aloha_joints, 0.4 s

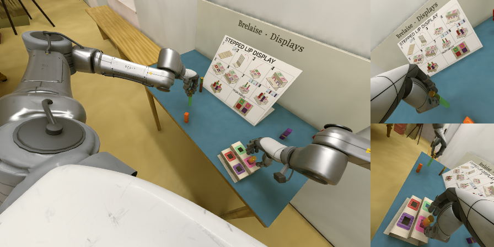R joints 60 63 -74 129 -132 50 -135, 445 -104 108, 0 2 -100, 70 71 2, 36, tips 14 24 134, 25 76 135, 6 76 135, -11 74 131. L joints 57 75 -75 124 41 -52 65, 613 273 163, 1 0 -100, -97 26 -1, 11, tips 16 -36 135, 24 -63 136, 6 -62 135, -12 -57 131. Torso joints 778. Base. Camera 120 35 647, 51 28 -81, 48 -88 0
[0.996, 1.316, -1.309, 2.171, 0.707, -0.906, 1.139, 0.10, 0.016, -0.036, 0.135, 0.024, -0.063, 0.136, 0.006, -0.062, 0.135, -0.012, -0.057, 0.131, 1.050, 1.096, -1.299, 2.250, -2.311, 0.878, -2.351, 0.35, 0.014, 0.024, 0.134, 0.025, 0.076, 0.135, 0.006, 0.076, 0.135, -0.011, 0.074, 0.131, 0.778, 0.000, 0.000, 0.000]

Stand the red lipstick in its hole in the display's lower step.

[1.051, 1.154, -1.328, 2.315, 0.619, -1.162, 1.334, 0.00, 0.018, -0.053, 0.129, 0.022, -0.048, 0.130, 0.006, -0.059, 0.134, -0.012, -0.057, 0.131, 1.127, 1.184, -1.287, 2.179, -2.214, 0.902, -2.408, 0.36, 0.014, 0.023, 0.134, 0.025, 0.077, 0.135, 0.006, 0.078, 0.135, -0.011, 0.077, 0.131, 0.778, 0.000, 0.000, 0.000]
